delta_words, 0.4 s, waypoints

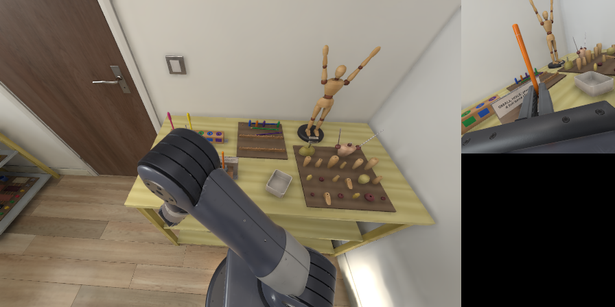R -26 534 371, 69 0 73, 73 -1 -69, 6. Base. Head 4 50. Camera 662, 0 76 64, 100 0 0

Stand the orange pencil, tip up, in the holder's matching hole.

R left 10 up 67 away 13 tipnear 3 ccw 1 tipright 3 close 6 B500500500 E500499
